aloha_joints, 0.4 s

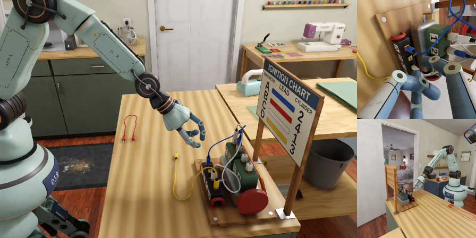R joints 9 23 108 -17 4 52, 603 -106 1021, 61 -13 -78, 54 -65 53, 26, tips 0 28 103, 15 8 147, -15 8 146. Torso joints 292. Base. Camera 452 -806 1514, 11 86 -50, 99 -13 -1
[0.157, 0.393, 1.892, -0.304, 0.077, 0.913, 0.18, 0.000, 0.028, 0.103, 0.015, 0.008, 0.147, -0.015, 0.008, 0.146, 0.292, 0.000, 0.000, 0.000]

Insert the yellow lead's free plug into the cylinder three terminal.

[0.115, 0.444, 1.791, -0.012, 0.426, 0.995, 0.18, 0.000, 0.028, 0.103, 0.015, 0.008, 0.147, -0.015, 0.008, 0.147, 0.292, 0.000, 0.000, 0.000]
